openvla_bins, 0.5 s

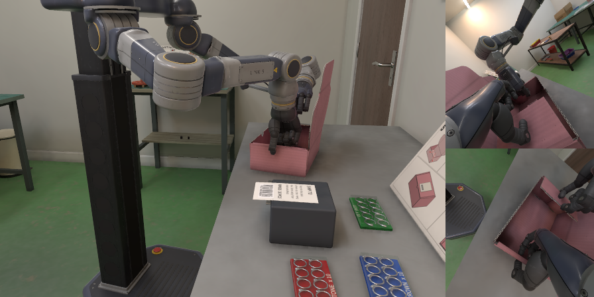R 138 22 917, -16 98 -9, 36 15 92, 3, tips 18 32 107, 20 55 105, 7 45 62, -10 43 56, -22 42 51. L 198 -76 1031, -15 99 -7, 36 12 93, 30, tips 16 -16 107, 16 -78 108, 6 -44 74, -10 -40 66, -21 -39 60. Base. Camera 1158, -1 -95 -32

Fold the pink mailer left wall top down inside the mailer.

128 128 128 128 128 128 0 128 128 128 128 128 128 128 128 128 128 128 128 128 128 128 131 124 133 137 130 124 79 128 128 128 128 128 128 128 128 128 128 128 128 128 128 128 128 128 128
